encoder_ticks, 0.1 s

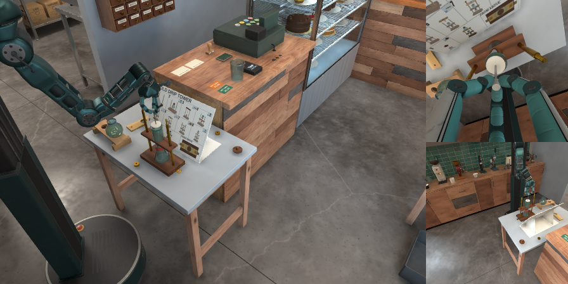R joints -8 18 106 33 -99 135, 481 117 332, 0 0 -100, -40 -92 0, 9, tips 0 -14 152, 10 6 153, -10 6 153. Torso joints 840. Base. Camera 423 -1113 1181, 20 72 -66, 96 -29 -3
1956,2258,3257,2429,919,3584,9,0,-14,152,10,6,153,-10,6,153,840,0,0,2048

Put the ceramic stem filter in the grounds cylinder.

1954,2257,3257,2425,922,3582,0,0,-6,148,-1,0,147,1,0,147,840,0,0,2048
